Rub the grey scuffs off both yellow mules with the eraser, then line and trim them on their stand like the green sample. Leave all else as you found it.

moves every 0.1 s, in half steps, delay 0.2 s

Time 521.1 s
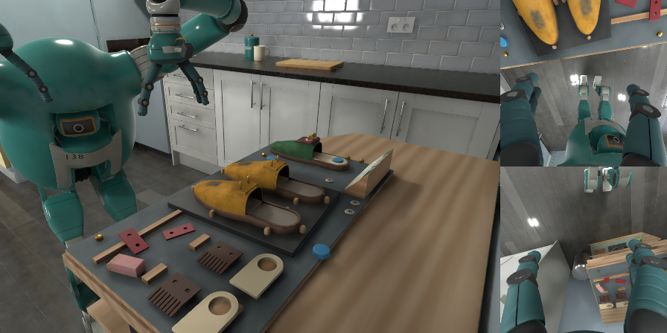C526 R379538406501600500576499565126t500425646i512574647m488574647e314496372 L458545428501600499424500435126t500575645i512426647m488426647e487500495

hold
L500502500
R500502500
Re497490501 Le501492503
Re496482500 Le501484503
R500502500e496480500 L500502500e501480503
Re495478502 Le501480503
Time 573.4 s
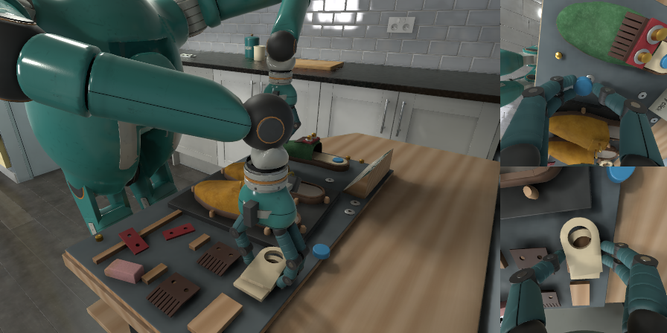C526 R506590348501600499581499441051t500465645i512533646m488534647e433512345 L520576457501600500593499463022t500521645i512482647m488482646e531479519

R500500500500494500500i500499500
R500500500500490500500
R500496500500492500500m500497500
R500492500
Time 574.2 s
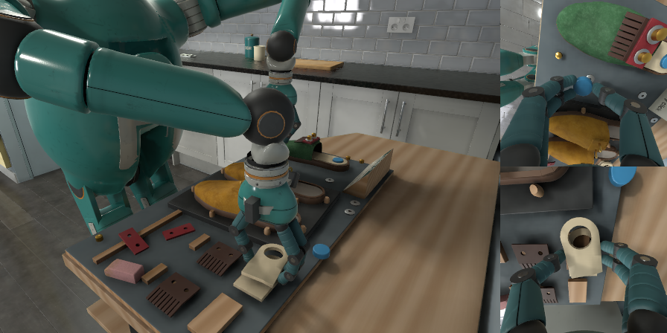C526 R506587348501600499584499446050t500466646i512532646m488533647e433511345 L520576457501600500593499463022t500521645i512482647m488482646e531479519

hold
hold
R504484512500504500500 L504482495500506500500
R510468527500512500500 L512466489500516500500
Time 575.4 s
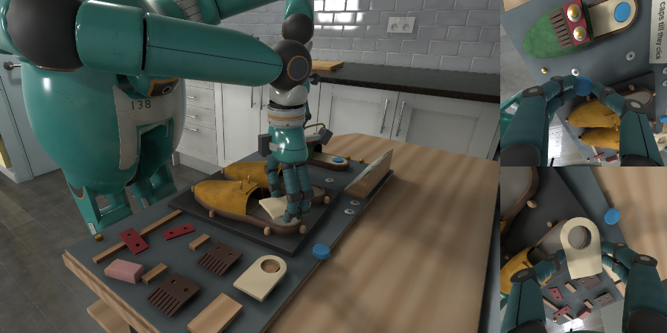C526 R515575376501600497525497403049t500466646i512532646m488533647e445505355 L529566448500600500543500410022t500521645i512482647m488482646e531477515

R527492576500570497500 L517498483500544500500
R526494577500570497500 L514500485498534501500
R525496573500564497500 L511502492500522500500
R523498567500556497500 L507504495499512498500
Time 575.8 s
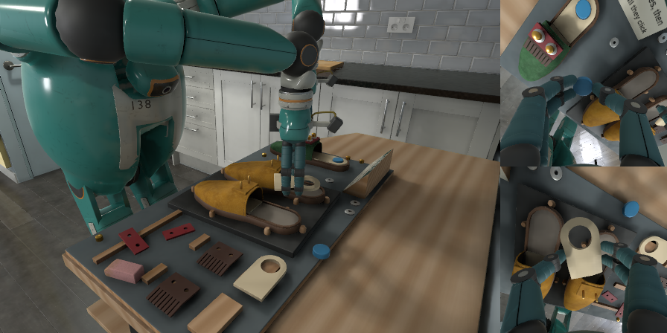C526 R521574393501600496472496404049t500466646i512532646m488533647e453504365 L534565444500600500509500400022t500521645i512482647m488482646e532479512

R519500555499546498500
R516502543499534498500 L500500497500500500500
R510504527502520499500
R506506515502510499500 L500500500
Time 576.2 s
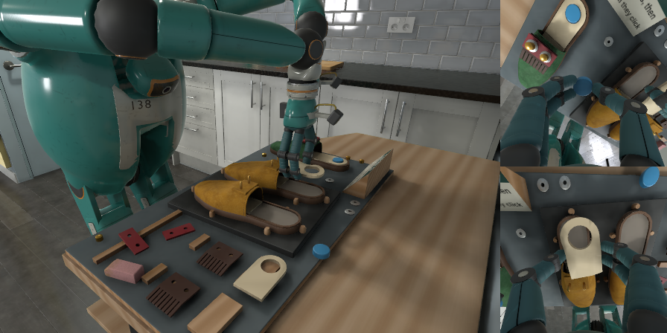C526 R526574405501600494440496420049t500466646i512532646m488533647e459504376 L535566443500600500504500400022t500521645i512482647m488482646e532479512

R503504508
hold
hold
R497522500498500501500
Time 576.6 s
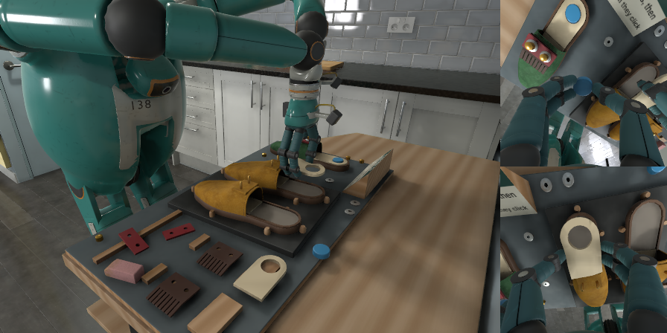C526 R527574407501600495437497423049t500466646i512532646m488533647e460505378 L535566443500600500504500400022t500521645i512482647m488482646e532479512

R496542501
R497542502498498501500
R501530502
R500520500
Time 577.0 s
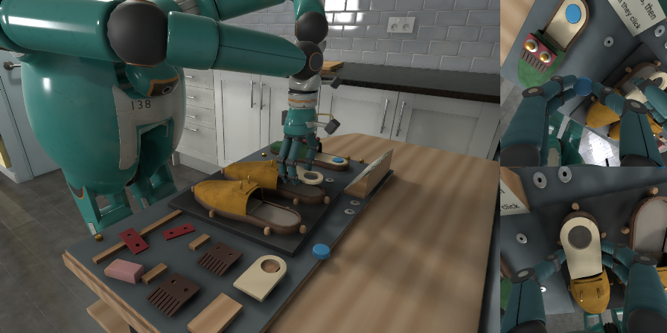C526 R526581408501600494437496422049t500466646i512532646m488533647e460509379 L535566443500600500504500400022t500521645i512482647m488482646e532479512

R499514498
R500508500
hold
hold
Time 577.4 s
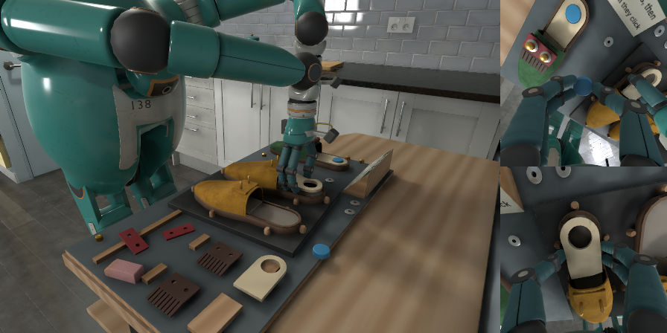C526 R526584408501600494437496422049t500466646i512532646m488533647e460510379 L535566443500600500504500400022t500521645i512482647m488482646e532479512

Ri500499500
Rt500501500m500499500
Rt500499500i500501500m500501500
Rt500497500i500503500m500502500
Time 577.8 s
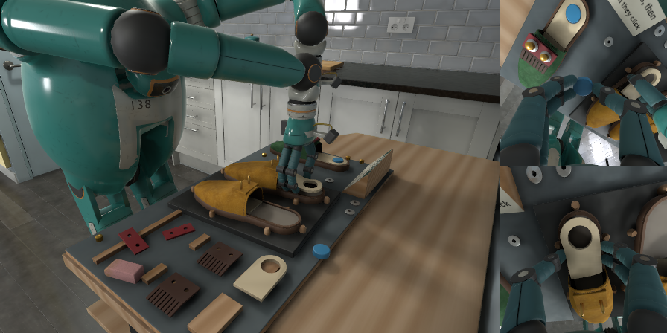C526 R526584408501600494437496422049t500466646i512532646m488533647e460510379 L535566443500600500504500400022t500521645i512482647m488482646e532479512

Rt500496500i500504500m500504500
Ri500504500
Rt500497500
Rm500501500
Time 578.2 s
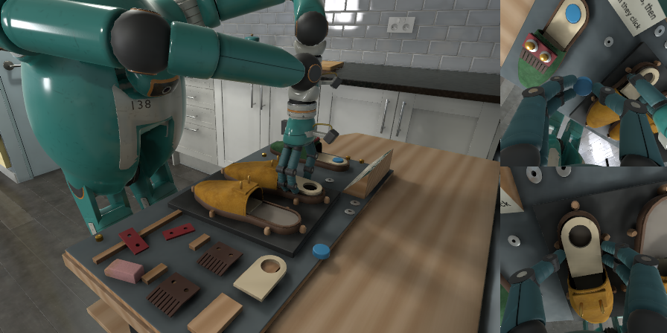C526 R526584408501600494437496422055t500463646i512535646m488536647e460510379 L535566443500600500504500400022t500521645i512482647m488482646e532479512

Rt500498500
Rt500499500
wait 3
R494488485500496500500 L499502481
R487478465500488500500 L498504460
R480478441501468502500 L500506438e500504438
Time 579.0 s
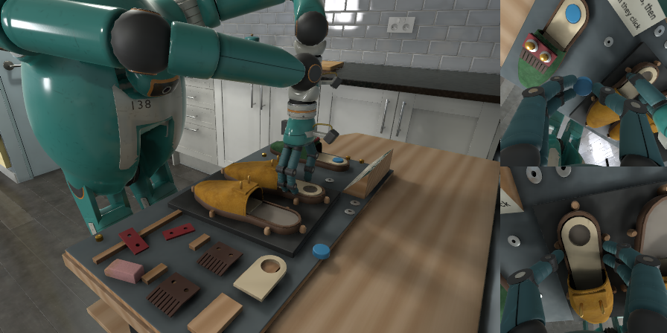C526 R526584407501600494438495422058t500461646i512536646m488537647e460510378 L535566443500600500504500400022t500521645i512482647m488482646e532480510

R472484427501450504500i500501500 L500508424
R469488419501440504500 L499510412
R470492416502436503500 L498512408
R470496416502434503500 L499512412
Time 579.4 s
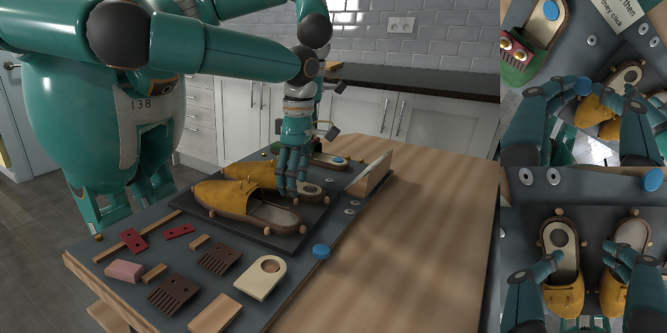C526 R521580394501600494462495408058t500461646i512536646m488537647e453507365 L535567428500600500504500400022t500521645i512482647m488482646e532482494

R471498418500432503500t500501500 L499512422
R472500419501432502500 L499512440
R472500419501434502500 L500512456
R469504419501432502500 L500510473
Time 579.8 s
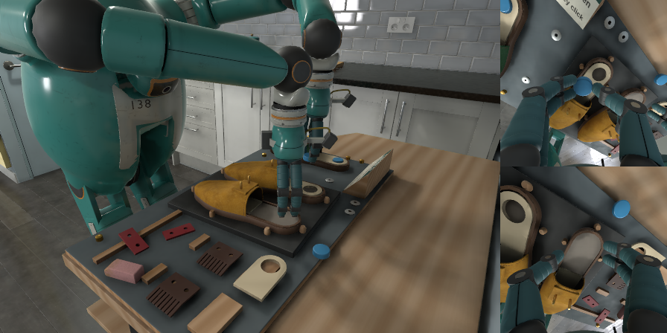C526 R514579375501600496512496401058t500462646i512537646m488537647e443506354 L534570410500600501504501400022t500521645i512482647m488482646e529488478

R469506419501432502500 L500508486
R471508422501438502500
R476510431501446502500 L502502499
R479514443498458501500
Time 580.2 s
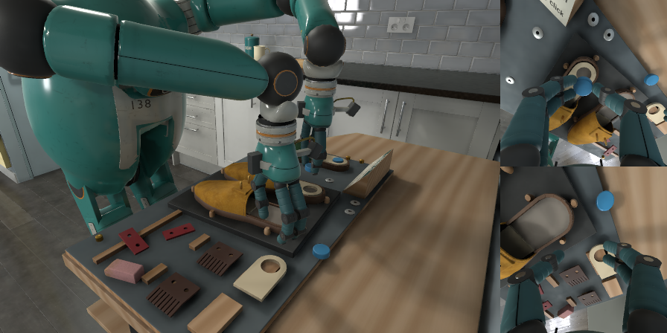C526 R508580358501600499559499419058t500462646i512537646m488537647e434507346 L534572404500600500504500400022t500521645i512482647m488482646e527490474

R483516456498468501500
R489514471500482500500
R496512488
hold
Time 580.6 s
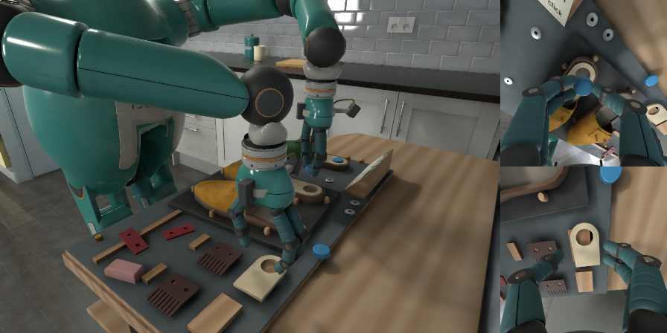C526 R504583346500600500580500440058t500462646i512537646m488537647e431508343 L535572404500600500504500400022t500521645i512482647m488482646e528490474

R500502500
hold
hold
R498512504500498500500t500498500i500502500m500501500 L498524501
R496524505 L500546503
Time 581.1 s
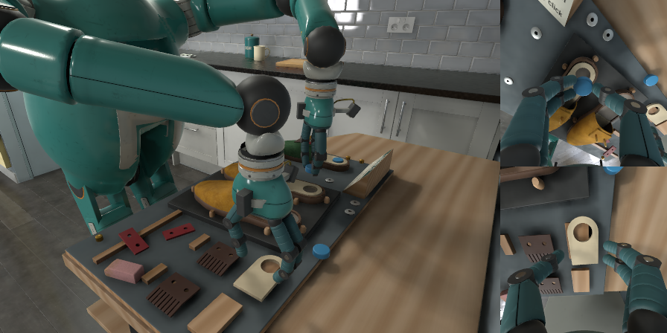C526 R503584345500600500580500440058t500462646i512537646m488537647e431509343 L535572404500600500504500400022t500521645i512482647m488482646e528490474

R498530504 L500548503501500502500
R500524500m500501500 L500536500
R500520500 L499524498
R500514500 L500514500
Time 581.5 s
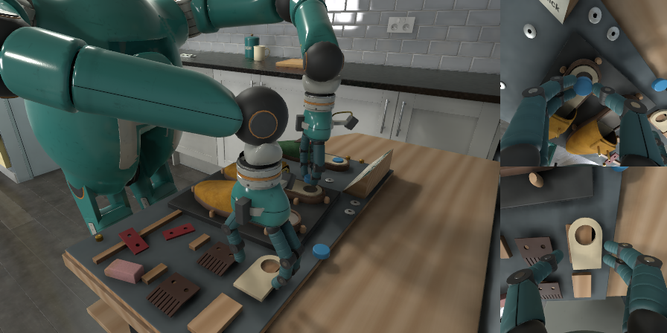C526 R503589346500600500581500441060t500461646i512538646m488538647e431512344 L535581405500600500504500400022t500521645i512482647m488482646e528495473

R500508500 L500506500
hold
L500500500
hold
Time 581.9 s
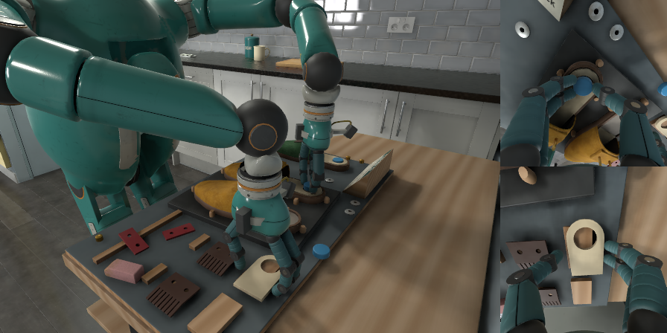C526 R503591346500600500581500441061t500460646i512538646m488538647e431513344 L535583404500600500504500400022t500521645i512482647m488482646e527497472

hold
R497500502t500505500i500495500m500495500 Lt500498499i500502499m500502499
R495500503 Lt500499500i500500501m500501500
Rt500505500i500495500m500495500 Lt500502500i500498500m500498500
R498500501t500501500i500499500m500499500 Lt500503500i500497500m500497500
R498500501t500501500i500499500m500499500 Lt500504500i500495500m500495500
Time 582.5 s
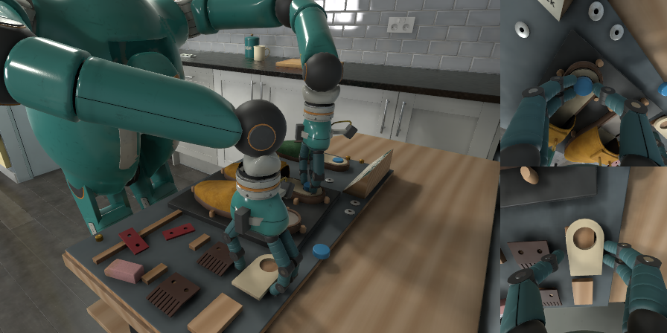C526 R502592346500600500581500441054t500464646i512535646m488535647e430513344 L535583404500600500504500400022t500521645i512482647m488482646e527497472

Rt500501500m500499500 Li500496500
Lt500501500
Li500498500m500499500
Rt500501500i500499500m500499500
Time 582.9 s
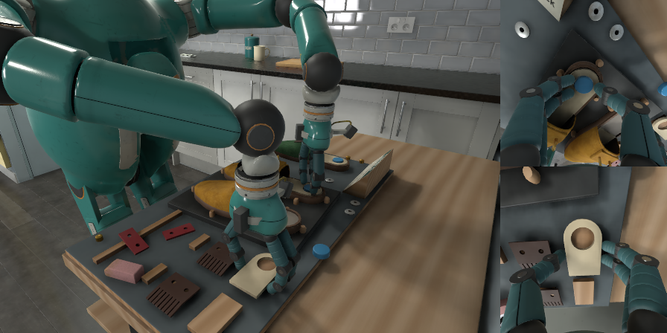C526 R502592347500600500581500441051t500465646i512534646m488534647e430513344 L535583404500600500504500400030t500525645i512478647m488477646e528497472

Lt500507502i500492502m500493502
Lt500520504i500476504m500477504
Lt500540503i500459503m500462503
Rt500501500 Lt500540500i500457499m500459500
Rm500499500 Lt500532496i500470496m500468497
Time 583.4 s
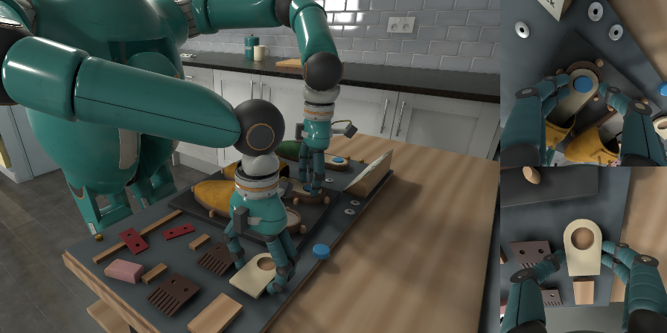C526 R502591347500600500581500441051t500466646i512534646m488533647e430513344 L535583404500600500504500400066t500543650i512457651m488462650e527496472

Lt500518496i500484496m500481496
Lt500509497
hold
Rt500503500i500498500m500498500 Lt500496499i500503499m500503499
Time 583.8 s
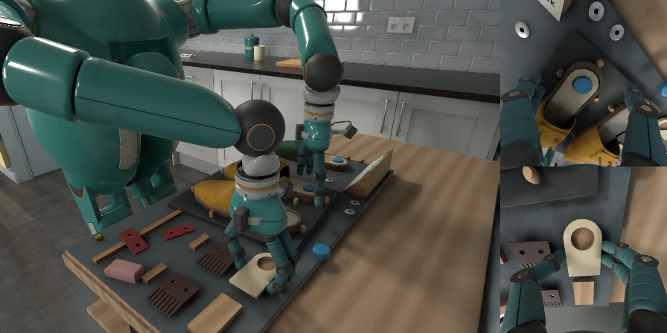C526 R502591347500600500581500441051t500466646i512534646m488533647e430513344 L535583405500600501504501400126t500575646i512427647m488428647e528497472

Rt500506499i500496500m500495499 L501496502t500487500i500511500m500511500
L502490503
Rt500506499i500495499m500495499 L507484510498498501500t500489499i500511499m500510499
Rt500503500 L512484516498496501500t500493499i500510499m500510499
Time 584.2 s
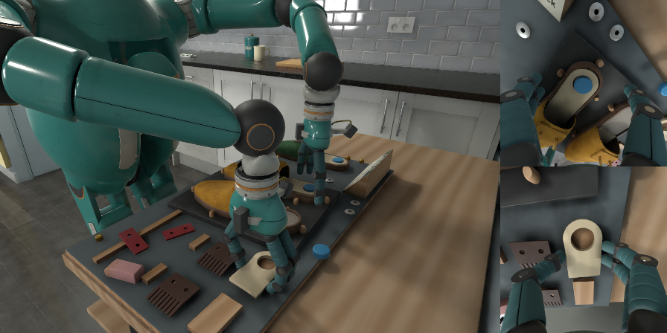C526 R502592347500600500581500441046t500468645i512532647m488531646e430513344 L535582405500600500504500400112t500565646i512436647m488436647e528496473

Ri500497500 L514488520500492500500t500494499i500510499m500510499
Rm500498500 L515492524500488500500t500495500i500512500m500512500
Ri500499500m500499500 L516496526500486500500t500494500i500513498m500512498e507486520
Rt500501500 L517498524500486500500t500493500i500513494m500513494
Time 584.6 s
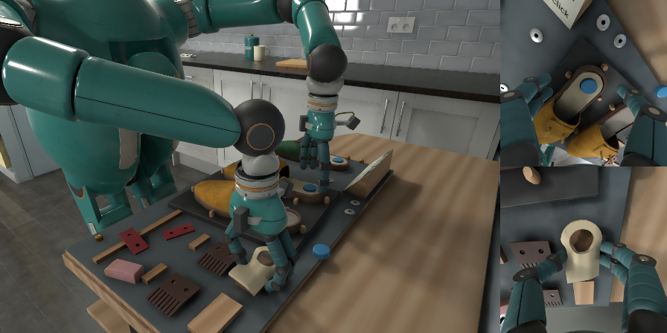C526 R502592347500600500581500441043t500470646i512530646m488529646e430513344 L538579409500600500510500401093t500557645i512448646m488448646e529494478

L517498524500486500500t500492500i500513489m500513489
L517500527502486499500t500491500i500513486m500513486
Ri500500501 L516502526502486499500t500491497i500511490m500511490
L517502524500484500500t500491493i500505494m500509494
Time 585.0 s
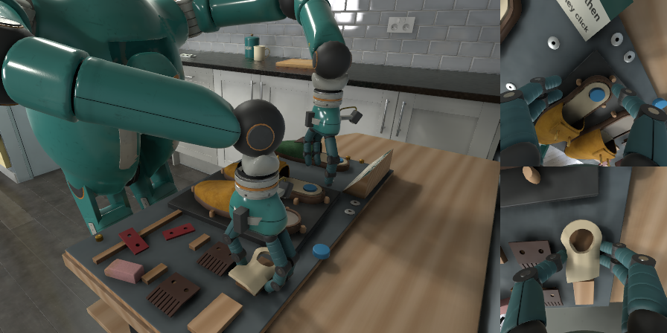C526 R502592347500600500581500441043t500469646i512530646m488529646e430513344 L541579415500600500521500402067t500549645i512465637m488465637e531492482

Rt500501499 L517506524500484500500t500491489i500503498m500503498
Ri500499499 L517506524500486500500t500487487i500503499m500503499
Ri500499499 L517508524500486500500t500489490
Rt500501500m500500501 L516510526500486500500t500493497i500501500
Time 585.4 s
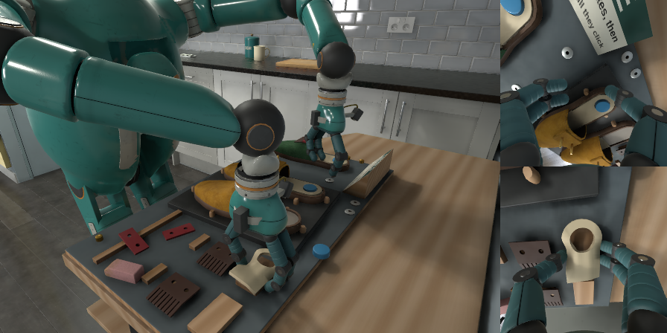C526 R502592347500600500581500441044t500469645i512530647m488529646e430513344 L545580420500600500532500405047t500536635i512471631m488472631e532491487

L515512524500488500500t500503504i500503499m500503499
Rm500499500 L516512523500488500500t500506504i500501500m500501500
L515514521500488500500t500500498
L514516520500488500500t500496495m500499500
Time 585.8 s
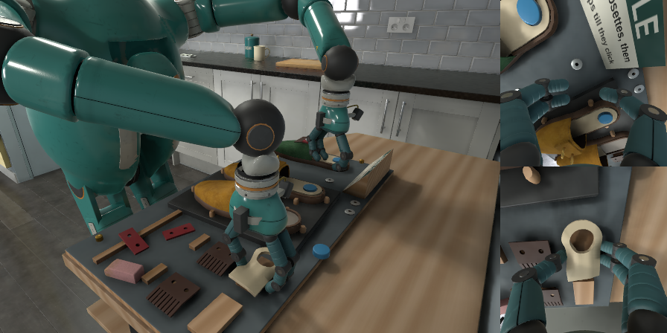C526 R502592347500600500581500441045t500469645i512531646m488530647e430513344 L549583426500600500542500409042t500533634i512474630m488475630e533492491

L510518517500492500500t500495496m500499500
L508518514500494500500
L506516508t500498500
L504514502t500498500
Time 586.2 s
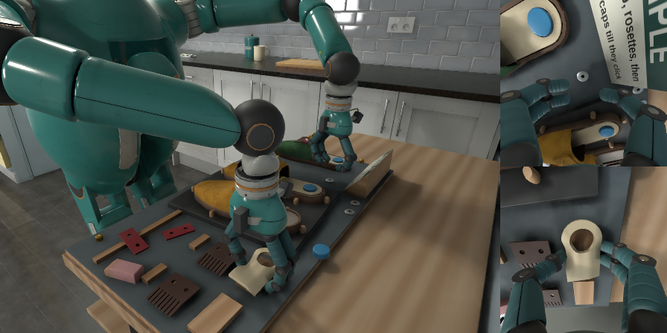C526 R502592347500600500581500441045t500469645i512531646m488530647e430513344 L551586430500600499548500412039t500530630i512474630m488474630e534494494

L500510500
L500506500
hold
hold
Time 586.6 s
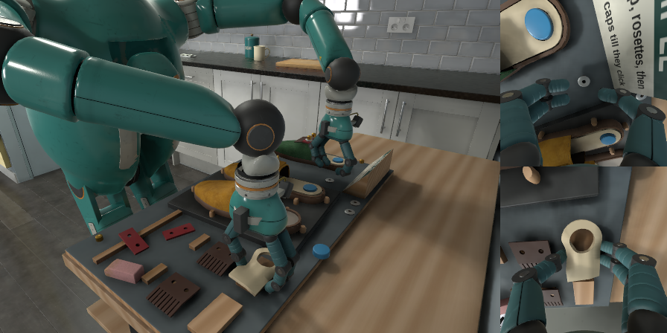C526 R502592347500600500581500441045t500469645i512531646m488530647e430513344 L551589430500600499548500412037t500528630i512474630m488474630e534495493

hold
R502478506500502500500
R503456515500510500500
R508444531500532500500
R512446548501552502500e513464505
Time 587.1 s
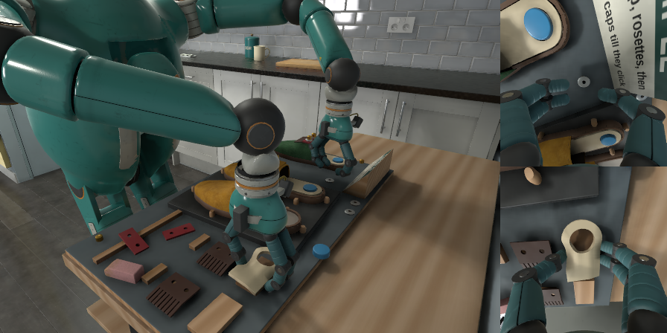C526 R502588348500600500580500440045t500469645i512531646m488530647e430510343 L551589430500600500548500412037t500528630i512474630m488474630e534495493

R515452556503566500500
R513464557503574500500
R513472557501576502500
R512478555501576502500
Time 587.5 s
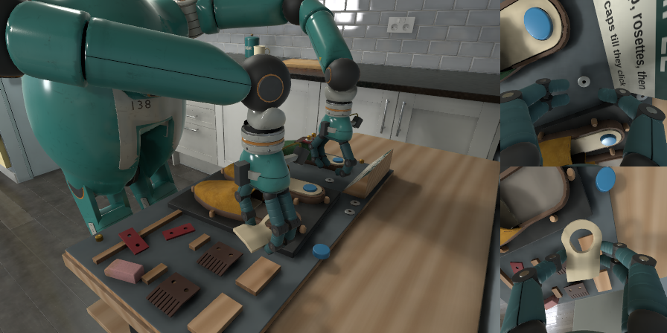C526 R505577358500600500548500412045t500469645i512531646m488530647e433504345 L551589430500600500548500412037t500528630i512474630m488474630e534495493

R514482554502576499500
R514486554502574499500
R512492548501568502500
R511496546501562502500
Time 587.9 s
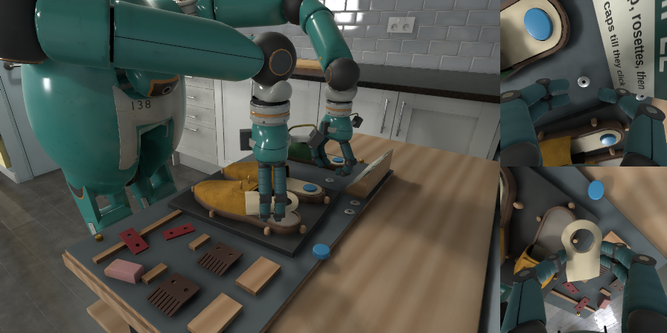C526 R508573370500600500493500400045t500469645i512531646m488530647e438501348 L551589430500600499548499412037t500528630i512474630m488474630e534495493

R510500537502552499500
R506506530502538499500
R504510519500522500500
R504512512500508500500
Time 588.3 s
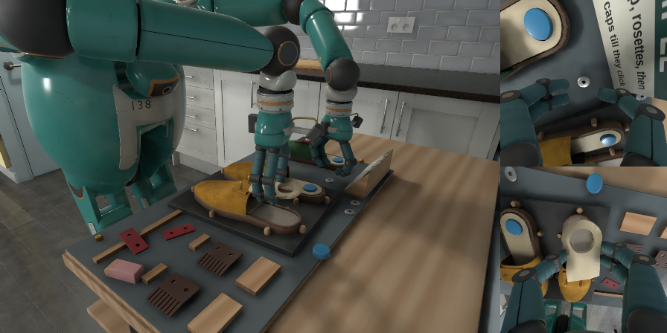C526 R510572379500600500452500413045t500469645i512531646m488530647e442501352 L551589430500600499548500412037t500528630i512474630m488474630e534495493

R502508503500502500500
R500502500
hold
R500500500
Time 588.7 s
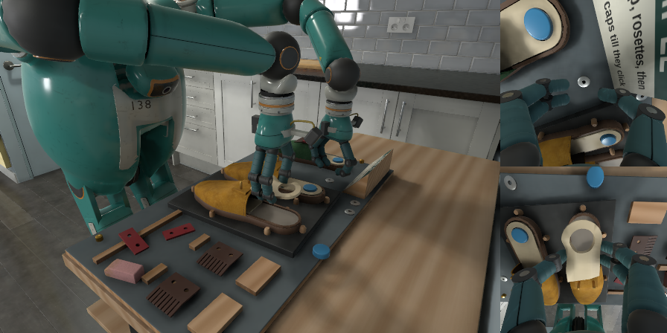C526 R510574381500600500446500416045t500469645i512531646m488530647e443502353 L551589430500600499548500412037t500528630i512474630m488474630e534495493

R500504500
R497522500
R494540502500498500500
R496542501
R498534501
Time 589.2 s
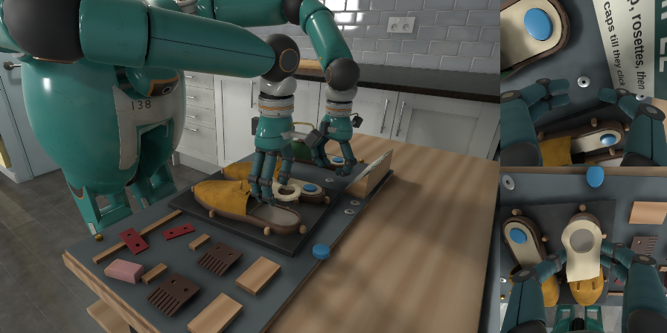C526 R510577381500600500446500416045t500469645i512531646m488530647e443505353 L551589430500600499548499412037t500528630i512474630m488474630e534495493

R500524500
R500516500
hold
hold
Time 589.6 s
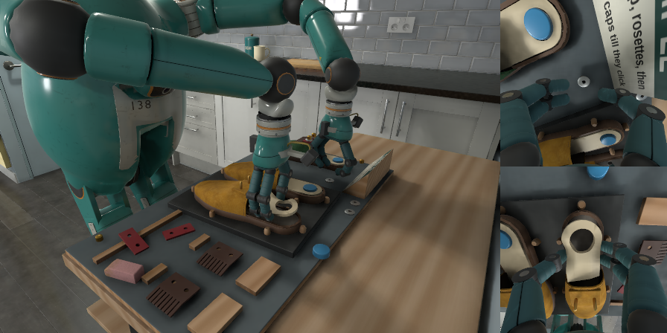C526 R510584382500600500446500416045t500469645i512531646m488530647e443508353 L551589430500600499548500412037t500528630i512474630m488474630e534495493

hold
Rt500501500m500500501
Rt500501500i500501500m500501500
Rt500498500i500502500m500502500 L500500500
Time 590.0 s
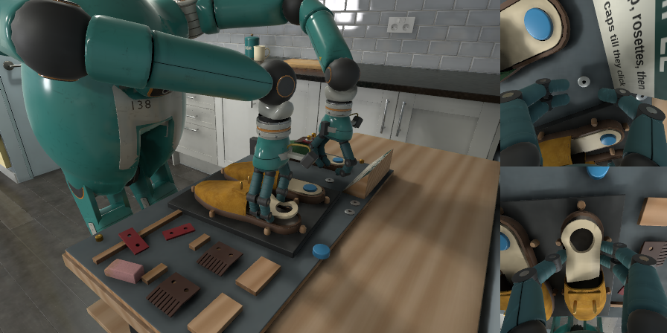C526 R510584382500600500446500416044t500469645i512530646m488529646e443508353 L551589430500600499548500412037t500528630i512474630m488474630e534495493

Rt500497500i500503500m500503500
Rt500496500i500504500m500505500
Rt500495500i500506500m500507500
Ri500506500m500507500
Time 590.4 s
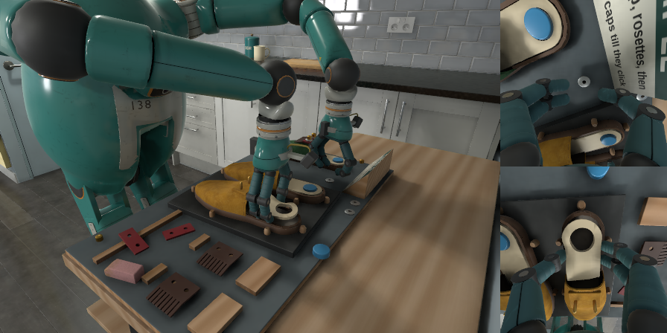C526 R510584382500600500446500416049t500466646i512533646m488531646e443508353 L551589430500600499548500412037t500528630i512474630m488474630e534495493

Rm500507501
Rt500499500i500501500m500502500
hold
Ri500499500m500498500
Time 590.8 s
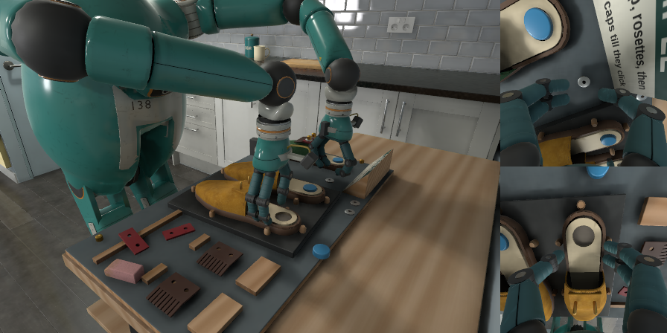C526 R510584381500600500446500416060t500462646i512538646m488538647e443508353 L551589430500600499548500412037t500528630i512474630m488474630e534495493

Rm500499500
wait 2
R510486490500502500500t500501500m500499500
R523472477500508500500t500505499i500497500m500497500
R540472459500518500500t500503500
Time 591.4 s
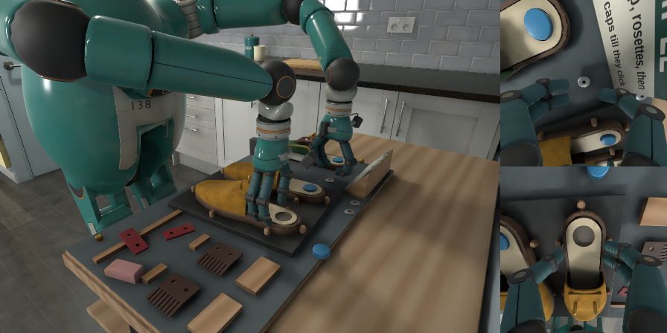C526 R510583381500600500446500416059t500462646i512538646m488537646e443508353 L551589430500600499548500412037t500528630i512474630m488474630e534495494

R557482445499526498500i500498500m500498500
R562492439499530498500t500505500i500495500m500495500
R560502440499530498500t500501500i500499500m500499500
R550512450499524498500t500505500i500496500m500496500
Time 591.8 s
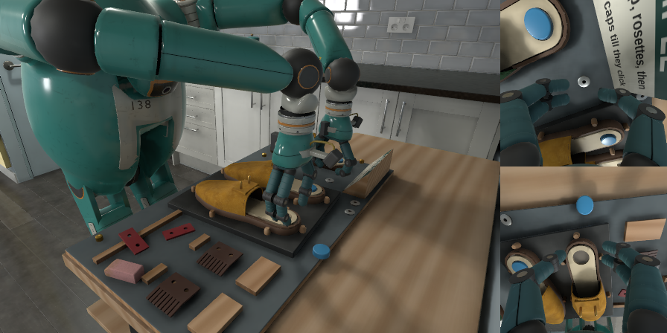C526 R522579370500600500432500427052t500465645i512535646m488534647e449507359 L551589430500600500548500412037t500528630i512474630m488474630e534495493

R535516463499516498500t500499500i500499500m500501500
R519516479499508498500m500501500
R507514490499504498500i500501500m500501500
R502508496
